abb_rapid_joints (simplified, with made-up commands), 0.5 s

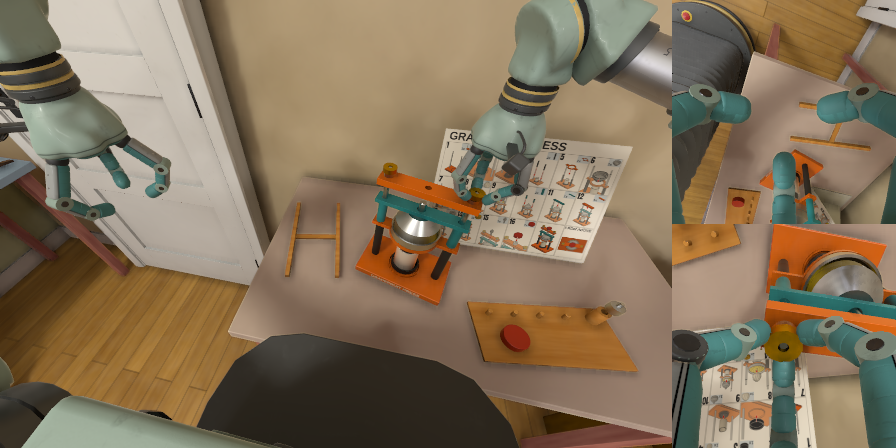R joints 102 32 -81 95 -126 130 145, 503 -154 296, 0 0 -100, 61 79 0, 22, tips 0 -20 145, 16 10 145, -17 9 146. L joints 131 73 -99 121 -117 139 49, 333 371 339, 1 0 -100, 64 77 0, 50, tips 0 33 133, 28 -16 134, -28 -16 134. Torso joints 326. Base. Camera 104 17 600, 67 14 -73, 20 -98 0
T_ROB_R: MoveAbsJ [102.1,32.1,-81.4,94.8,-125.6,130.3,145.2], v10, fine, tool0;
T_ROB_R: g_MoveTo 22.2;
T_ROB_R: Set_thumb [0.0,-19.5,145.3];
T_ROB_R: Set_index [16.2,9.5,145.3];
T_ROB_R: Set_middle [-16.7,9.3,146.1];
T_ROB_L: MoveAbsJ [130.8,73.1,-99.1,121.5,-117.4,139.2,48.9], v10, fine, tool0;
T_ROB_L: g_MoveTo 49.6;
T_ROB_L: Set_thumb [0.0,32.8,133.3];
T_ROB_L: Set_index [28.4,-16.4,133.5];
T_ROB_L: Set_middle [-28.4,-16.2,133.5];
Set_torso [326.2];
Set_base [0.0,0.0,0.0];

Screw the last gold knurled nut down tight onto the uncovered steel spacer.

T_ROB_R: MoveAbsJ [98.7,31.5,-75.9,94.8,-132.9,137.5,173.0], v50, fine, tool0;
T_ROB_R: g_MoveTo 7.6;
T_ROB_R: Set_thumb [0.0,-10.2,141.2];
T_ROB_R: Set_index [1.3,2.7,137.5];
T_ROB_R: Set_middle [-1.5,0.0,137.7];
T_ROB_L: MoveAbsJ [130.9,73.1,-99.1,121.5,-117.4,139.4,48.8], v10, fine, tool0;
T_ROB_L: g_MoveTo 49.7;
T_ROB_L: Set_thumb [0.0,32.9,133.3];
T_ROB_L: Set_index [28.7,-16.4,133.6];
T_ROB_L: Set_middle [-28.0,-16.5,133.6];
Set_base [-0.1,0.2,0.0];
